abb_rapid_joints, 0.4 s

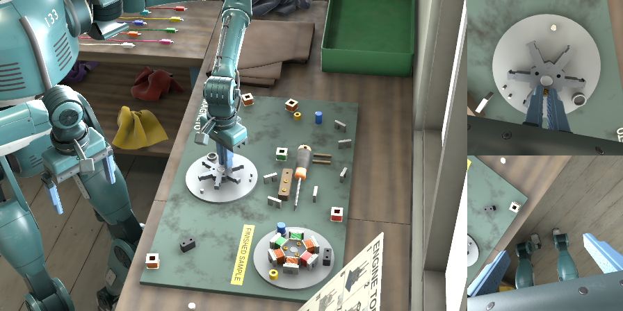R joints 101 31 -93 108 -80 90 -103, 408 -84 256, 0 0 -100, 0 -100 0, 110. L joints 77 69 -104 118 73 -70 -34, 358 303 57, 0 0 -100, -100 -6 0, 8. Torso joints 392. Base. Camera 1441 -525 1301, -58 46 -67, 65 76 -5
T_ROB_R: MoveAbsJ [101.3,31.0,-92.5,108.1,-79.8,90.1,-103.1], vmax, fine, tool0;
T_ROB_R: g_MoveTo 110.0;
T_ROB_L: MoveAbsJ [77.1,69.4,-103.6,118.2,73.1,-70.1,-34.3], vmax, fine, tool0;
T_ROB_L: g_MoveTo 7.6;
Set_torso [391.7];
Set_base [0.0,0.0,0.0];

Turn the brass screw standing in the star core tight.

T_ROB_R: MoveAbsJ [101.3,31.1,-92.6,108.1,-79.8,90.1,-103.1], vmax, fine, tool0;
T_ROB_L: MoveAbsJ [79.5,69.1,-106.6,118.3,73.2,-68.9,-89.6], vmax, fine, tool0;
T_ROB_L: g_MoveTo 0.0;
Set_base [0.0,-0.1,0.0];
